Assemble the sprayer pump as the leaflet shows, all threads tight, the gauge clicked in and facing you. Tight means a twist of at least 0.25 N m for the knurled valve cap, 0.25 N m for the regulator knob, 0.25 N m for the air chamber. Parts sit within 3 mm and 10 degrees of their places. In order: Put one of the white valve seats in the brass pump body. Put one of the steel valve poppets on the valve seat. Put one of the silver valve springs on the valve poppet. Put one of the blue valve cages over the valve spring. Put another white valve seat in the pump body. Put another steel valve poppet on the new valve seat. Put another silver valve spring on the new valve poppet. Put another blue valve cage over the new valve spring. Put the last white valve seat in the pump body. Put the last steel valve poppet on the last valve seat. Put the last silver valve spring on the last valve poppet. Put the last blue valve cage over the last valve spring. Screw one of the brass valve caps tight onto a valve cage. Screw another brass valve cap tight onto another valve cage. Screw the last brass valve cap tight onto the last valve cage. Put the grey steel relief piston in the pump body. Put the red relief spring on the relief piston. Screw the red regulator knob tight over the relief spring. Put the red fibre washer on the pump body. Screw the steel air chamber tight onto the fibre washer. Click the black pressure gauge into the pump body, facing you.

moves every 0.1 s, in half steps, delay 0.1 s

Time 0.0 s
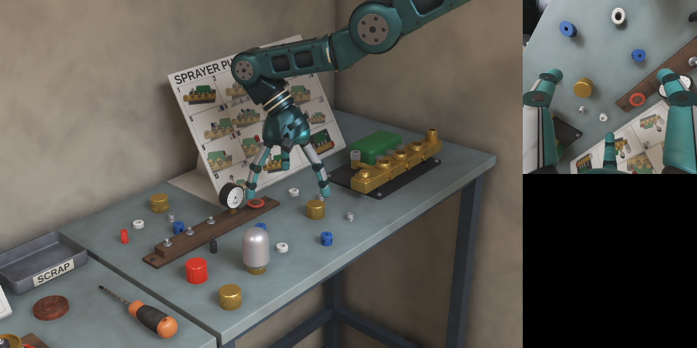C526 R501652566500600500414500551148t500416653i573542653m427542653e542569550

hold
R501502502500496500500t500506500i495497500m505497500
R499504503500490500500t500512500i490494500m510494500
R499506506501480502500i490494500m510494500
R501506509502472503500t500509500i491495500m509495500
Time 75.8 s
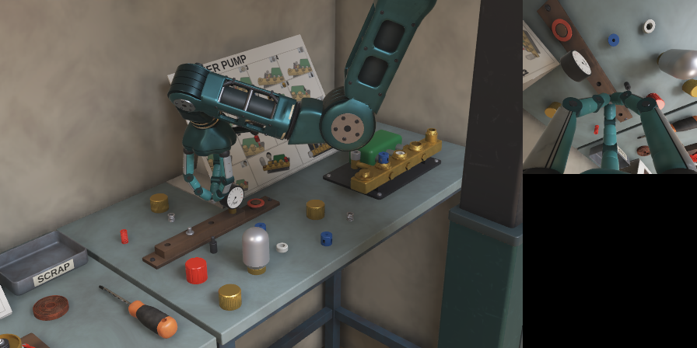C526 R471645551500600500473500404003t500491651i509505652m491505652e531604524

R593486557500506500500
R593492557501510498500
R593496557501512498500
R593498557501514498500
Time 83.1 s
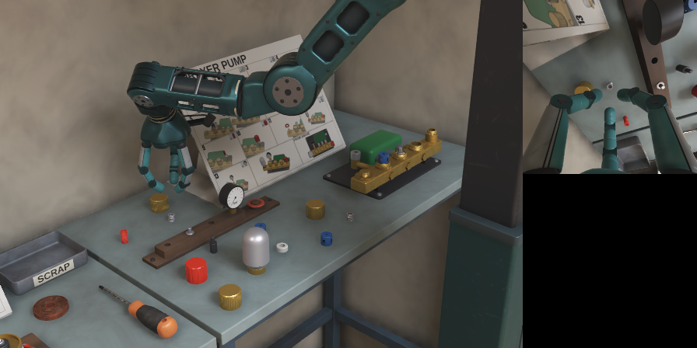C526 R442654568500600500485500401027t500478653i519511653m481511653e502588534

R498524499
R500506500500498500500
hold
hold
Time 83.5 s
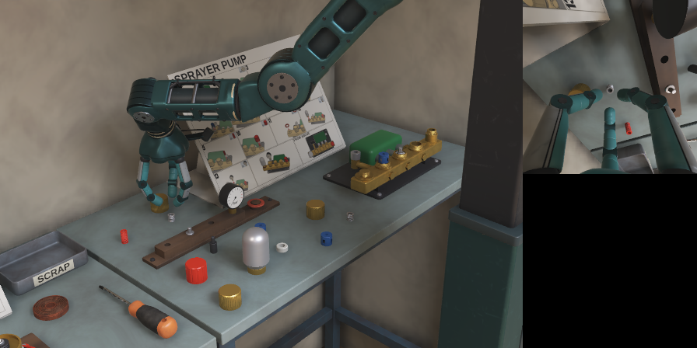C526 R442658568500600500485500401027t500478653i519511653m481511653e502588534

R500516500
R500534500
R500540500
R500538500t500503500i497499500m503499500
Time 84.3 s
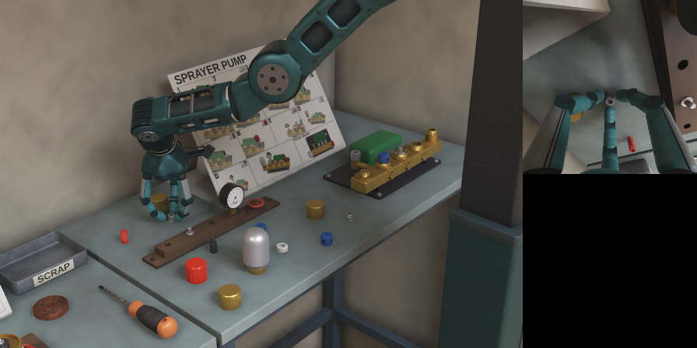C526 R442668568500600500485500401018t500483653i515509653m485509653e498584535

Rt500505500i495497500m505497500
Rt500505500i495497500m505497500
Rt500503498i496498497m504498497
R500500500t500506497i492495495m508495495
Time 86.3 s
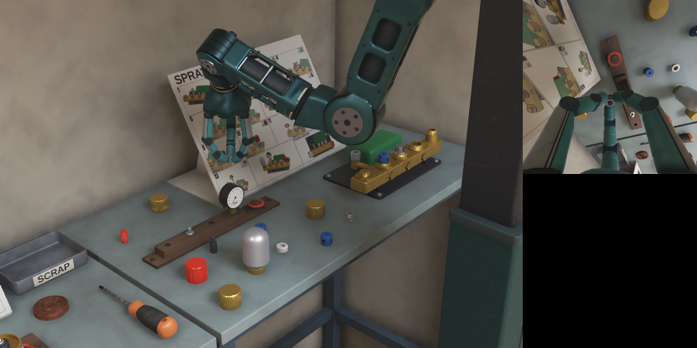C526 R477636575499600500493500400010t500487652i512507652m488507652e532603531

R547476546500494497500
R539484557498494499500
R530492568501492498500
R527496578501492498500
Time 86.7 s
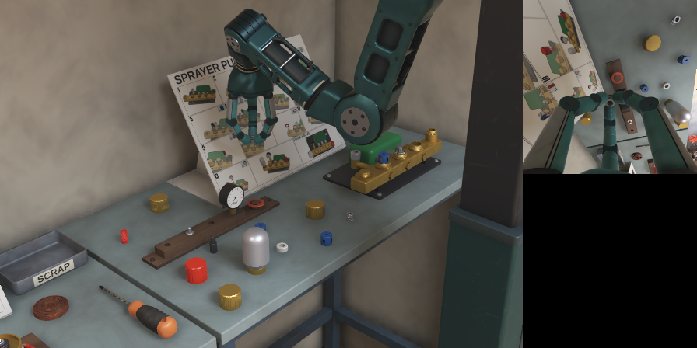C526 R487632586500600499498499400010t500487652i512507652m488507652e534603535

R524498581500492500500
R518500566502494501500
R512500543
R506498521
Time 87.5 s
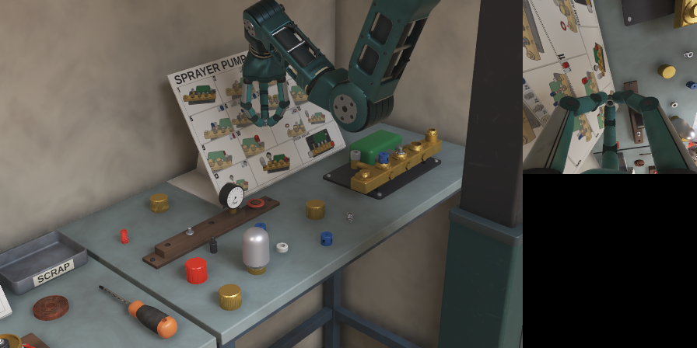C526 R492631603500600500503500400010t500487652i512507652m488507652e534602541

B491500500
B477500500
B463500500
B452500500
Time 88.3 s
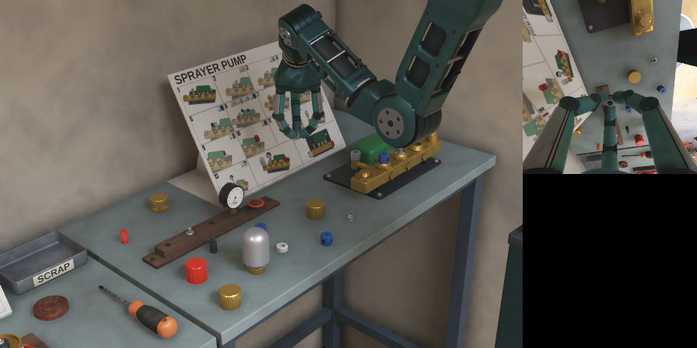C526 R512631580499600501503501400010t500487652i512507652m488507652e555602518

B480500500
hold
R495504506498498499500
R496504505
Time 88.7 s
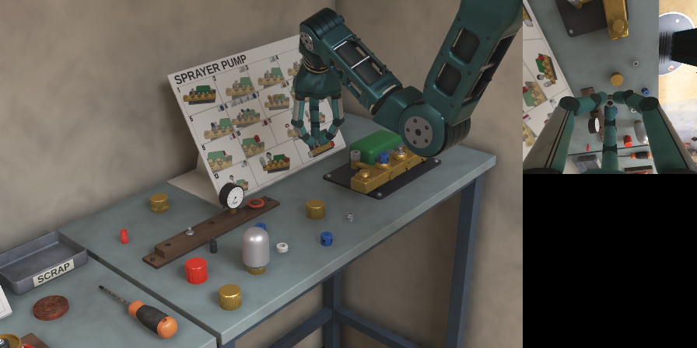C526 R516631575499600501503501400010t500487652i512507652m488507652e558602514

hold
hold
hold
hold
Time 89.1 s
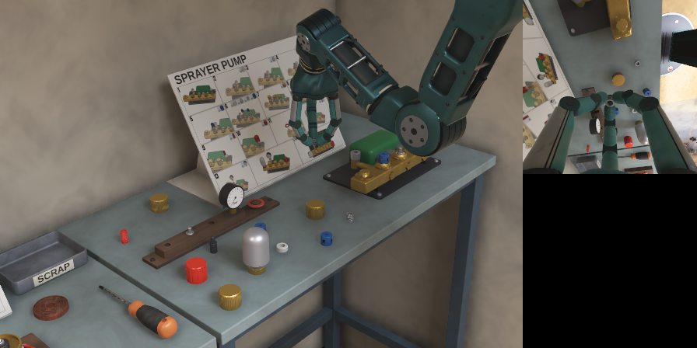C526 R516631575500600500504500400010t500487652i512507652m488507652e558602514

hold
hold
hold
R517502508500504500500
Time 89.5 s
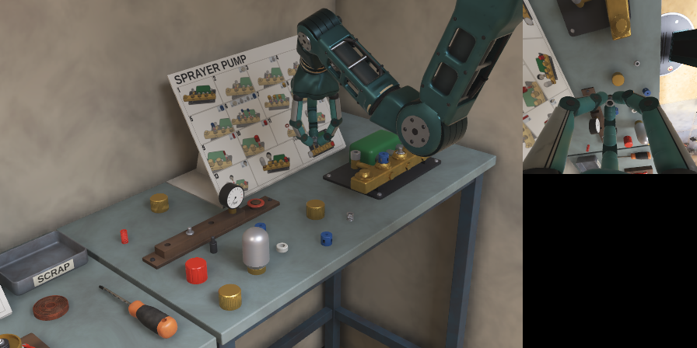C526 R516632575500600500504500400010t500487652i512507652m488507652e558602514

R535504521500508500500
R555508537500514500500
R571512549500520500500
R578512556500522500500
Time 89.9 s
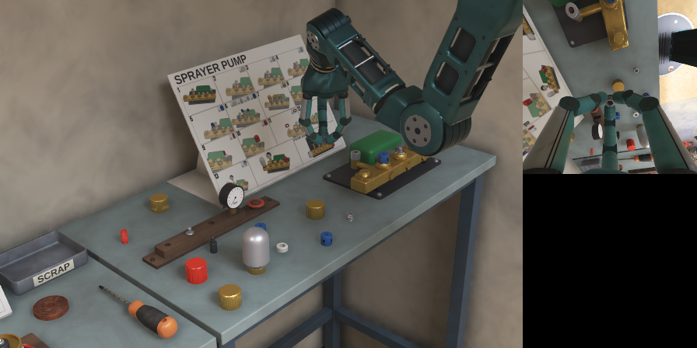C526 R525633581500600500496500400010t500487652i512507652m488507652e561602516

R583512557501522498500
R583512557501522498500
R583512557500524500500
R584514555500524500500
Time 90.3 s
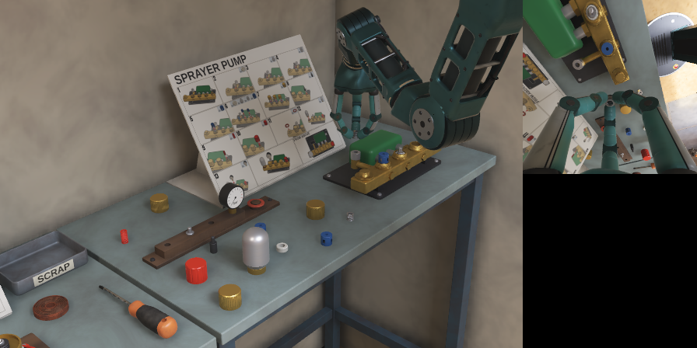C526 R543636594500600500479499402010t500487652i512507652m488507652e566601521

R583514557501522498500
R580516554501520498500
R571518549501520498500
R550520533501514498500
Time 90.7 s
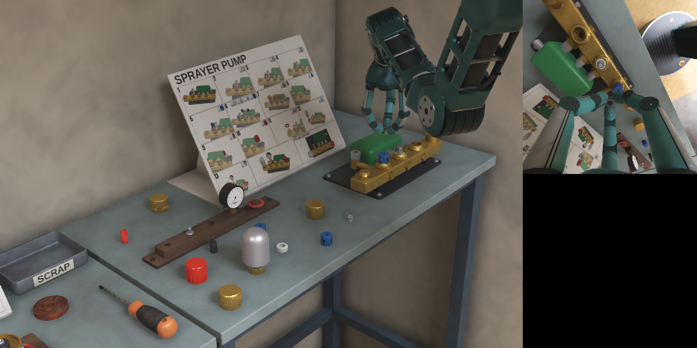C526 R561639606499600499463499407010t500487652i512507652m488507652e570599529

R529518518501508498500
R512512507
hold
hold
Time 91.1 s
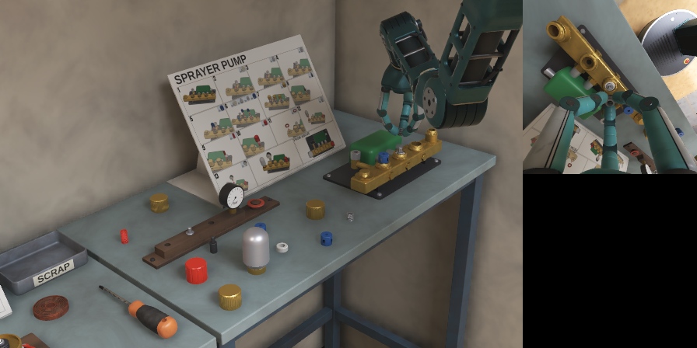C526 R567643609500600499458499409010t500487652i512507652m488507652e571598530

hold
hold
R498514499
R498526499503500500500
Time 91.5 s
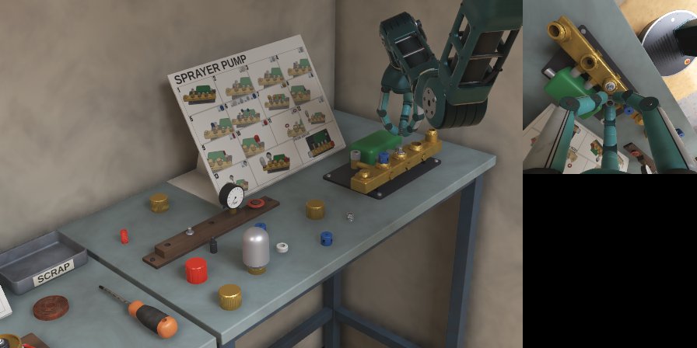C526 R567643609500600500458500409010t500487652i512507652m488507652e571598530

R500532500
R500534500t500508495i489495494m511495494
R500526500
R500518500
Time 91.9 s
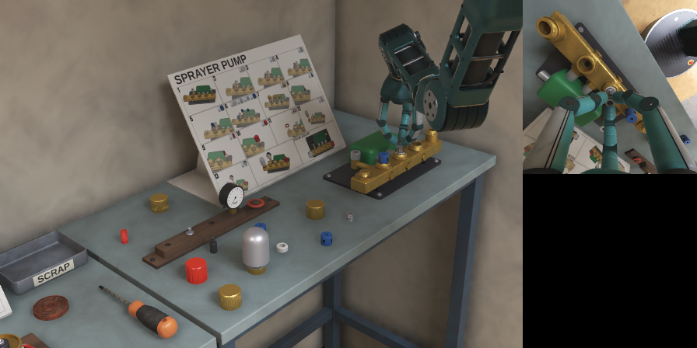C526 R567650609500600500458501409010t500487652i512507652m488507652e571599528

R500512500
R501510498
R501506498
hold
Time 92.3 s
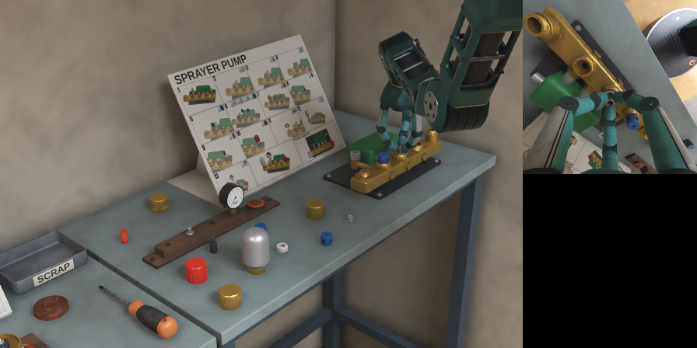C526 R567652609500600501458501409010t500487651i512507652m488507652e571599528

hold
Rt500506498i492496496m509496496
Rt500502499i497499499m503499499
Rt500499500i501500500m499500500
Ri501501500m499501500
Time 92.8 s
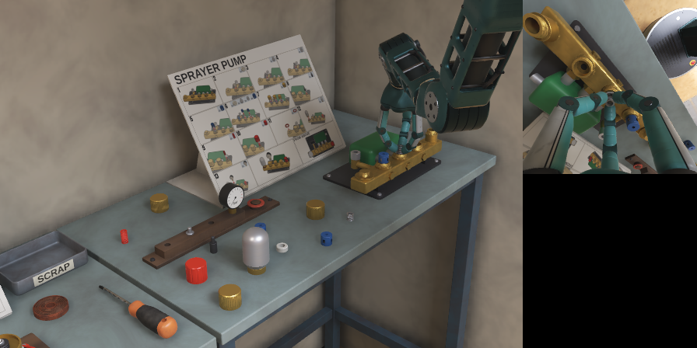C526 R567653609500600501458501409011t500487652i512507653m488507653e571599528

Rt500498500i502501500m499501500
Rt500498500m498501500
Rt500496500i503502500m497502500
Rt500497500
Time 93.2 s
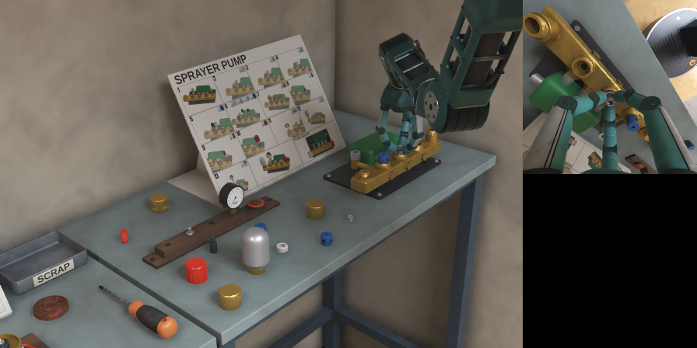C526 R567653609500600501458501409016t500484652i514508653m486508653e571599528

hold
Rt500499501
R500498500
R500484500t500499501
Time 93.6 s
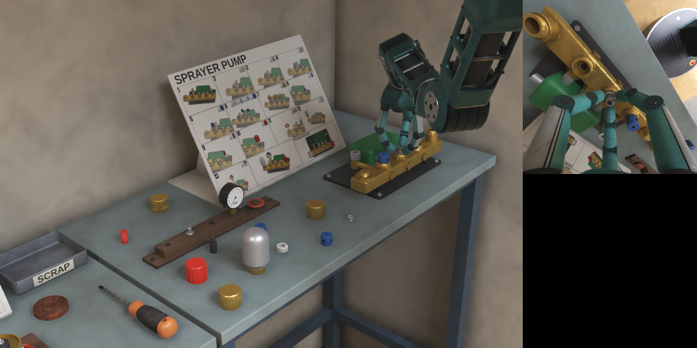C526 R567652609500600501458501409021t500481653i516509653m484509653e571599528

R497470497t500498500i502501500m498501500
R488466483499502502500t500494500i505503500m495503500
R476472465499504502500i505503500
R462484446500506500500
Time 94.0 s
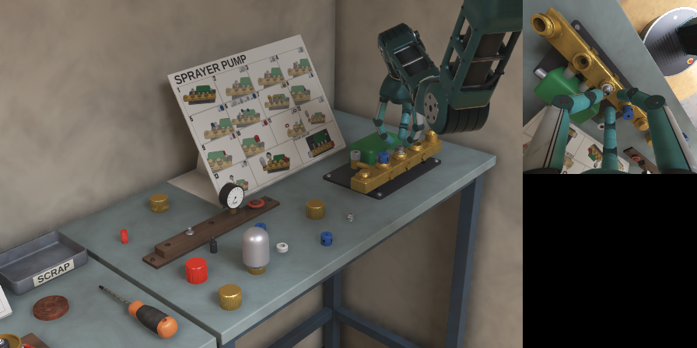C526 R564646606500600501456500410030t500476653i520511653m480511653e571600526

R450494426498506499500
R444498416498506499500
R443500415500506500500
R440502415
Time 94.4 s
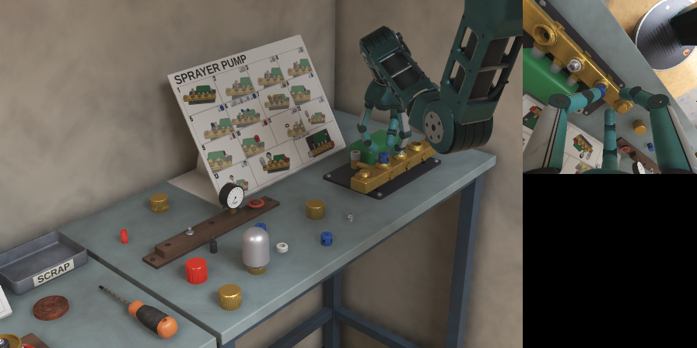C526 R552645588500600501452501412033t500475653i522512653m479512653e569604513

R440502415497502500500
R441502417
R443502415
R443508415499498502500
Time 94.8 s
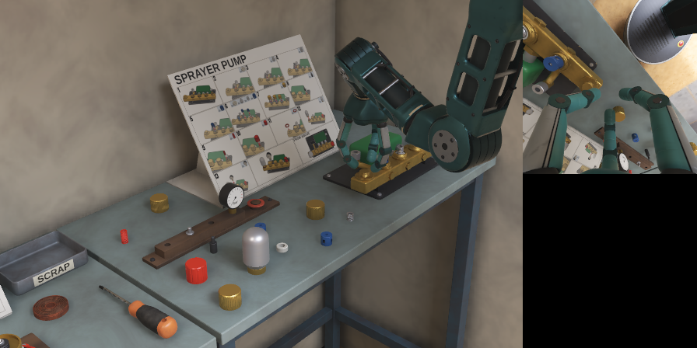C526 R539645570500600501451501413033t500475653i522512653m479512653e570606504

R440514415499496502500
R441520417497494500500
R443526418497494500500
R446532423497492500500
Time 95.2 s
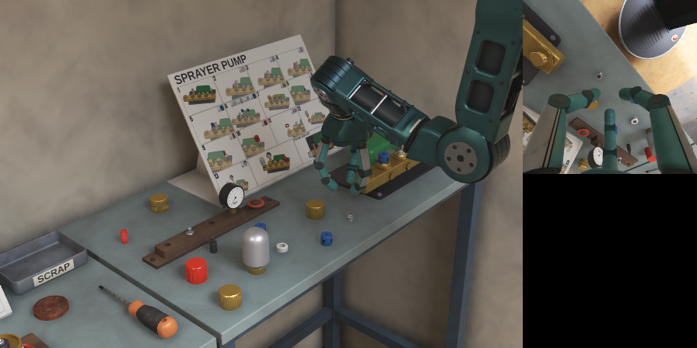C526 R527649551500600501454501411033t500475653i522512653m479512653e571606498

R453536431497492500500
R467534452
R480528474499498502500
R490516490499498502500
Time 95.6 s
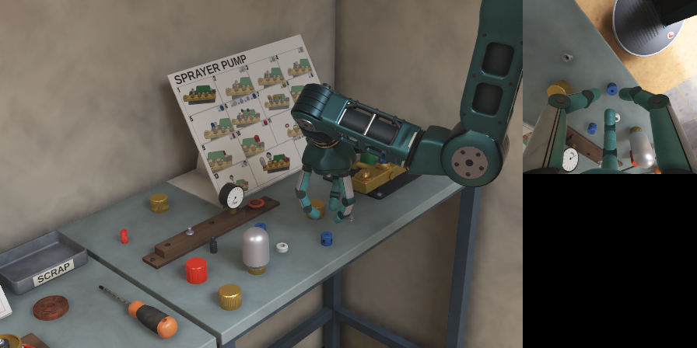C526 R519656541500600501458501409033t500475653i522512653m479512653e571606496

hold
R500500500
hold
R500502500
R500516500
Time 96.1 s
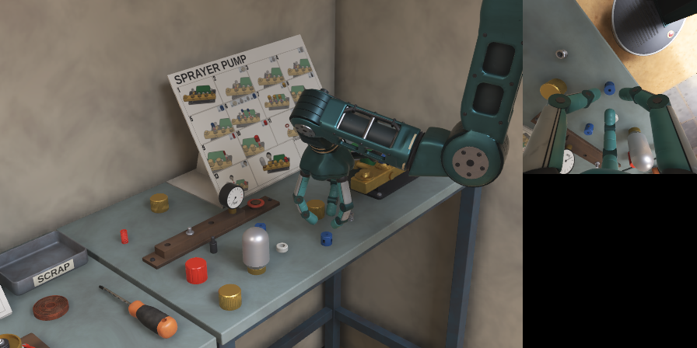C526 R519657540500600500458500409033t500475653i522512653m479512653e571606496

R500532500
R502540501
R502540501t500504500i497498500m503498500
R500530500t500506500i495497500m505497500
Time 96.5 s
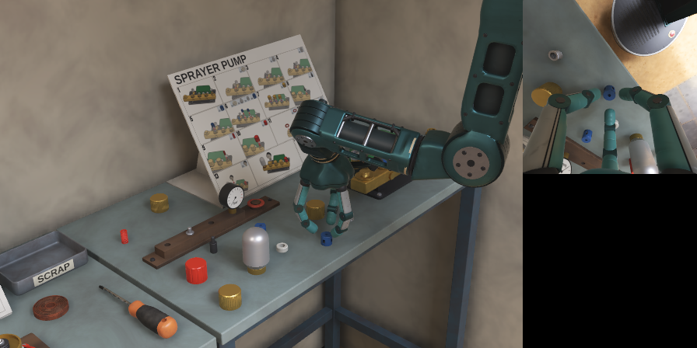C526 R519664540500600500458500409033t500475653i522512653m479512653e571606496

R498518499t500506500
Rt500506500i495497500m505497500
Rt500506500i495497500m505497500
Rt500506500i495497500m505497500
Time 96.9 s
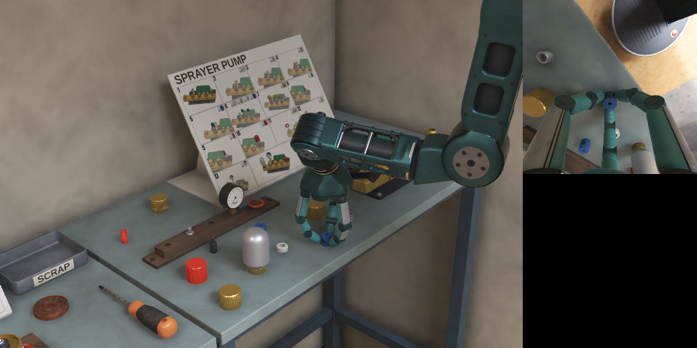C526 R519667540500600500458500409020t500482653i516510653m484509653e571606496

Rt500503498i496498498m504498498
Rt500507496i491495495m509495495
Rt500511494i486492491m514492491
Rt500512494i485492491m515491491
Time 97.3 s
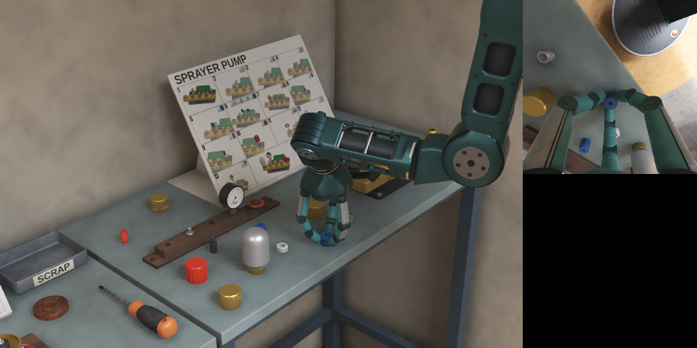C526 R519667540500600500458500409017t500484653i515509653m485509653e571606496

Ri486492492
Rm514492492
hold
R502498501
R502486501
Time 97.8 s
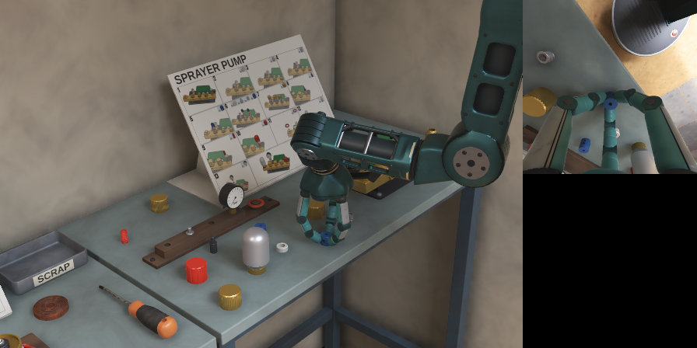C526 R519667540500600500458500409016t500484652i515508652m485508653e571606496

R503472505
R513464519
R525460533
R537462553
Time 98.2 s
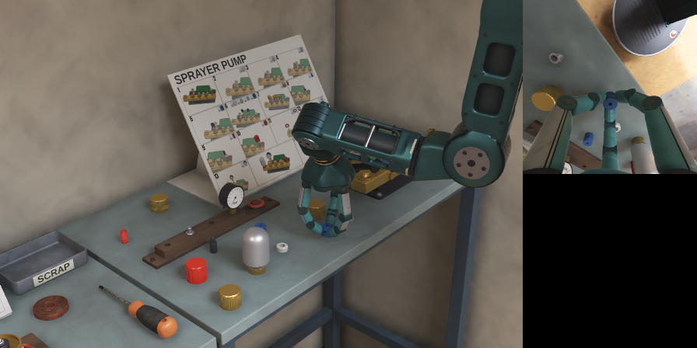C526 R521661543500600500458500409016t500484652i515508652m485508653e572606496

R549466570
R554470580
R554474582
R556474584
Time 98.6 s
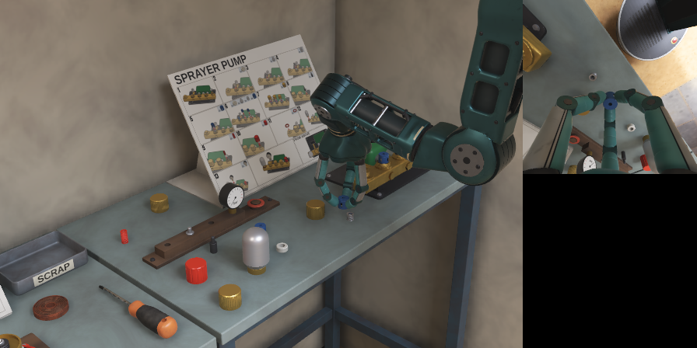C526 R532654558500600499458499409016t500484652i515508652m485508653e572606499

R557474582
R557474582501502498500
R557474582
R556474584
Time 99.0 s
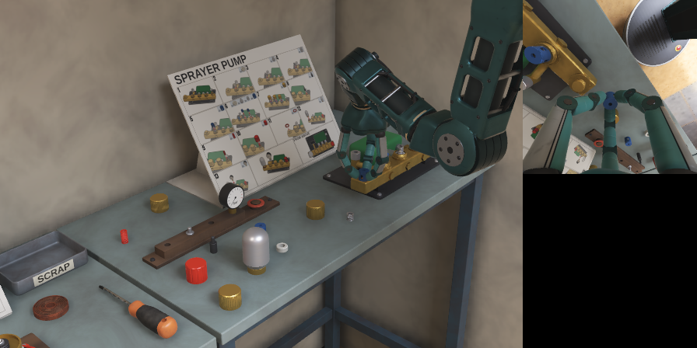C526 R544648576500600499458499409016t500484652i515508652m485508653e570605507

R556474584
R557474582
R555474581
R552478578
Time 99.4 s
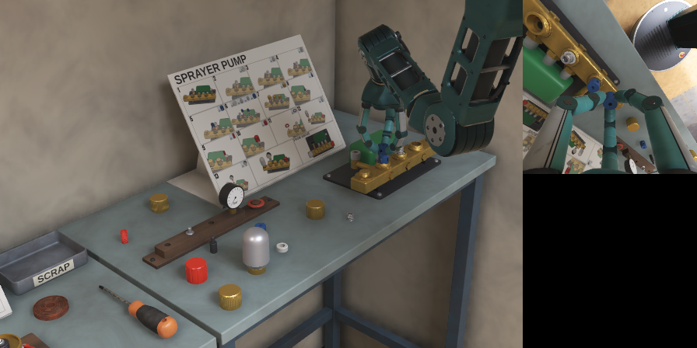C526 R557642595500600499458499409016t500484652i515508652m485508653e569602521

R550484572
R537496553502502501500
R522504533
R510506513
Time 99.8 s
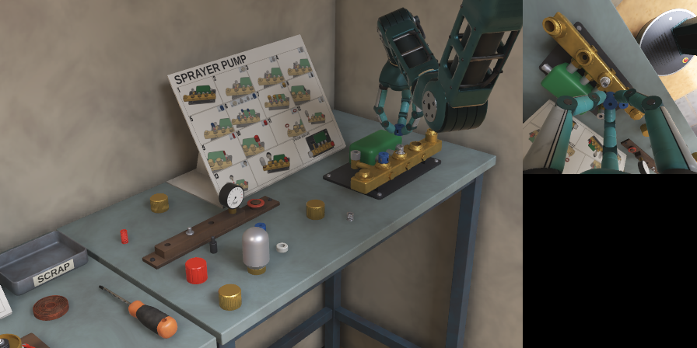C526 R566640608499600499457499410016t500484652i515508652m485508653e571598530

R502502501
hold
hold
R500516500501500498500
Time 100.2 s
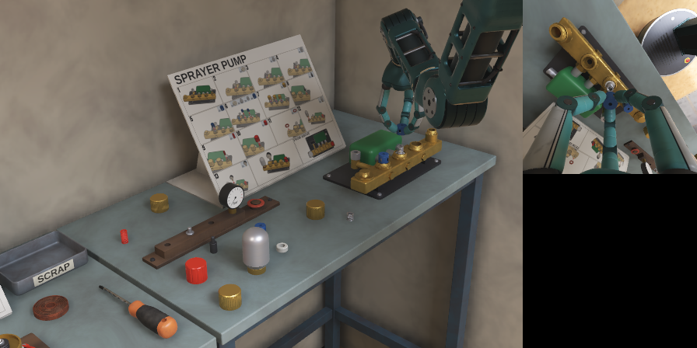C526 R567641609500600500457500410016t500484652i515508652m485508653e571598530

R499534502
R498540499503500500500
R497538497504500498500
R498528496505500497500
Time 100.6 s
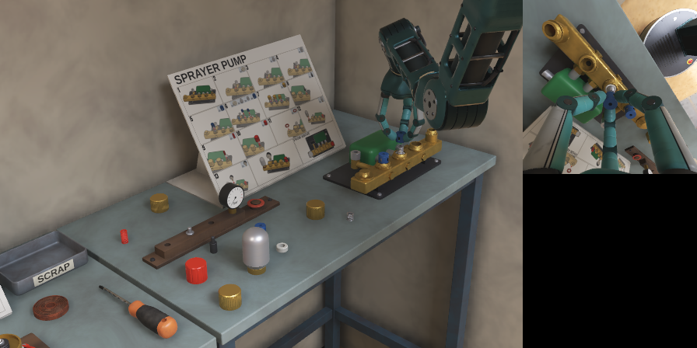C526 R567648609500600501457501410016t500484652i515508652m485508653e571599528

R500516497507500498500
R500510500507500498500
R500508500505500497500
R498506499
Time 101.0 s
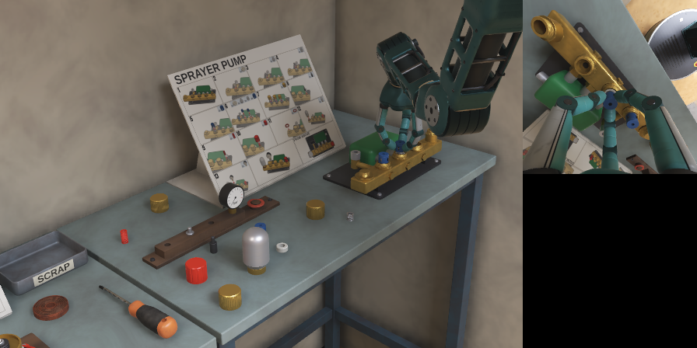C526 R566651609503600506457506410016t500484652i515508652m485508653e571600525

R500504497502500501500
R503502500498500509500
R506500502496500515500
R506500505490500512500
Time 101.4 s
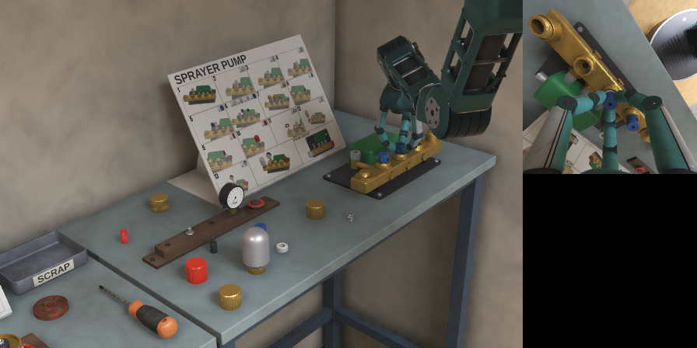C526 R566652609499600505457504410016t500484652i515508652m485508653e572600525

R502502507485500506500
R498502506485498496500
R495502503492498488500
R493502499500500487500
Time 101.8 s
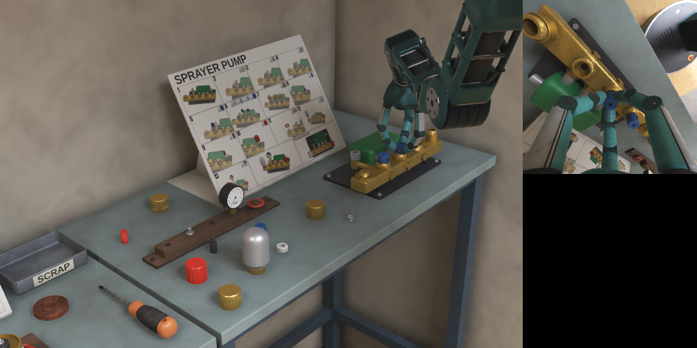C526 R567652610498600496457495410016t500484652i515509652m485508653e571597531

R495502496507500488500
R497502495511500496500
R499502494510500503500
R503502497503500505500
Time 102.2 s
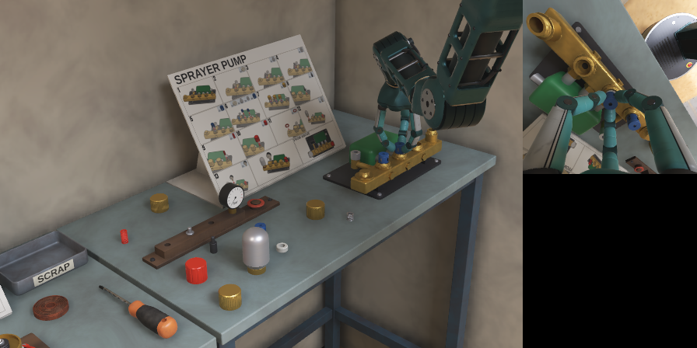C526 R566652609503600501457503410016t500484652i515509652m486508652e571599528

R504502501496500505500
R503502503495500503500
hold
hold
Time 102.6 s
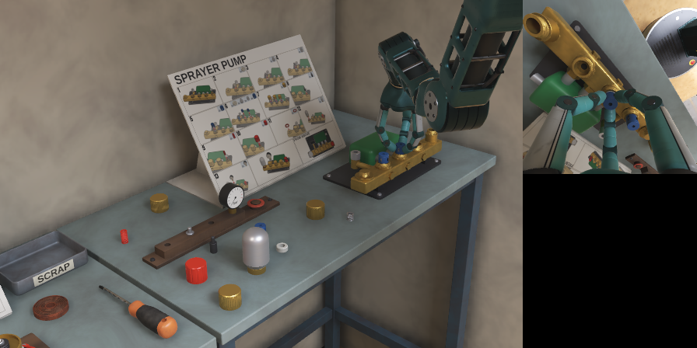C526 R567652609500600500457500410016t500484652i515509652m486508652e571599529

hold
Rt500510495i488493493m513493493
Rt500504498i494497497m506497497
Rt500499500i501500500m499500500
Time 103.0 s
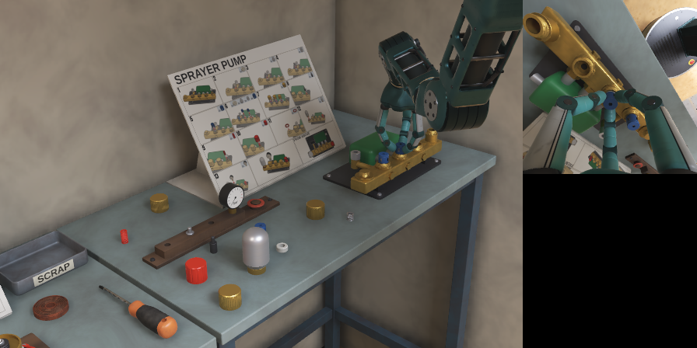C526 R567652609500600500457500410016t500484652i515509652m485508652e571599529

Rt500499500
Rt500499500i501501500m499501500
Rt500498500i502501500m498501500
Rt500496500i503502500m497502500
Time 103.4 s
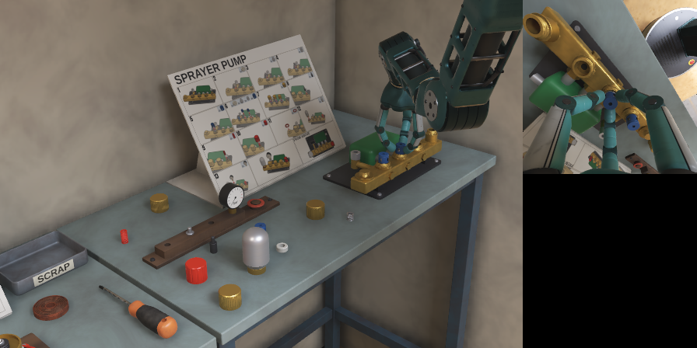C526 R567652609500600500457500410021t500482653i517510653m484509653e571599529

Rt500494500i505503500m495503500
Ri503502500m497502500
hold
hold
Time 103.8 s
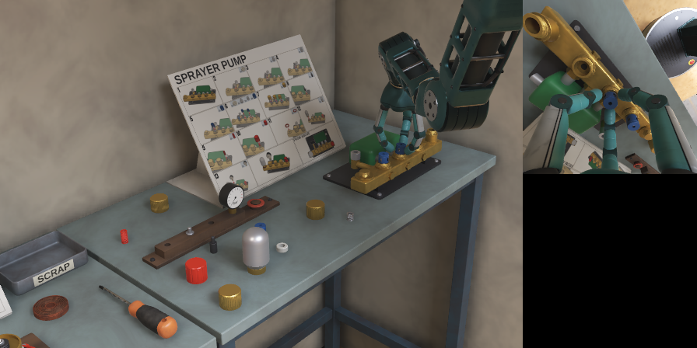C526 R567652609500600500457500410031t500476653i521512653m480512653e571599529

hold
Rt500505500i496498500m504498500
R502500501t500506500i495497500
Rt500502499i497498499m503498499
Rt500505498i493496497m507496497
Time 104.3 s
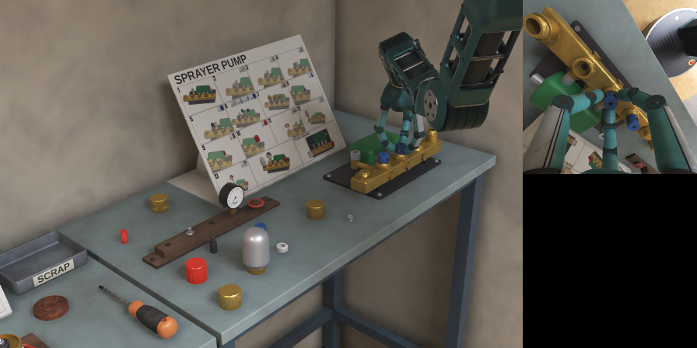C526 R567652610500600500457500410022t500481653i517510653m483510653e571599529

Rt500501500i499499500m501499500
Rt500496501i504502501m496502501
Rt500494501i506504501m494504501
hold
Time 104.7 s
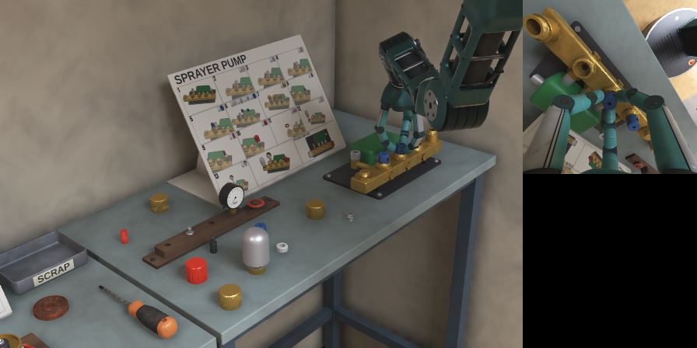C526 R567652610500600500457500410027t500478653i519511653m481511653e571599529

Ri502501500m498501500
hold
hold
R500484500
R498468496
